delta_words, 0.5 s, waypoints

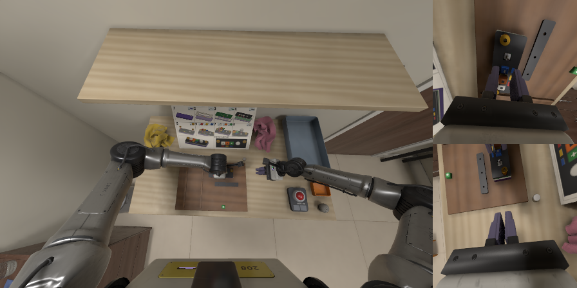R 220 734 135, -67 74 2, 3 0 100, 6. L 25 768 141, 11 99 0, -3 0 -100, 24. Base. Head 0 69. Camera 833, 0 93 36, 100 0 0

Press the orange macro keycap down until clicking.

R right 0 open 2 L right 0 close 17 B500500500 E500500
